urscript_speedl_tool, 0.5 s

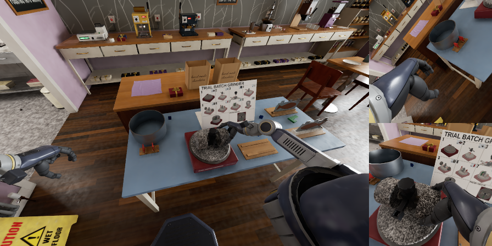R 209 554 413, -50 86 -11, -21 0 98, 84, tips 14 -2 125, 23 98 126, 5 96 125, -11 43 56, -22 42 51. L -450 449 195, 0 100 0, -14 0 -99, 49, tips 15 -15 125, 24 -79 125, 6 -79 125, -10 -40 66, -21 -39 60. Base. Camera 687, 0 73 68, 100 0 0

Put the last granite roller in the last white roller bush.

speedl(in_tool([-0.001, 0.001, 0.004, 0.00, 0.00, 0.00]), a=5) # right
rq_move(21) # right
set_thumb([-0.009, -0.079, 0.001]) # right
set_index([0.001, 0.038, -0.004]) # right
set_middle([-0.001, 0.049, 0.004]) # right
set_ring([0.000, 0.000, 0.000]) # right
set_little([0.000, 0.000, 0.000]) # right
speedl(in_tool([0.000, 0.000, 0.000, 0.00, 0.00, 0.00]), a=5) # left
rq_move(123) # left
set_thumb([0.000, 0.000, 0.000]) # left
set_index([0.000, 0.000, 0.000]) # left
set_middle([0.000, 0.000, 0.000]) # left
set_ring([0.000, 0.000, 0.000]) # left
set_little([0.000, 0.000, 0.000]) # left
set_base([0.000, 0.000, 0.000])
